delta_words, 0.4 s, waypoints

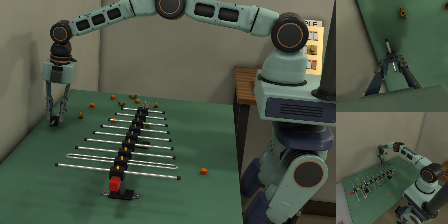R -325 611 1642, -8 100 1, 100 8 -5, 25. Base. Camera 658, 3 33 94, 100 -8 0

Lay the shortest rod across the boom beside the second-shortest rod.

R right 80 up 60 ccw 22 tipright 1 close 25 B500500500
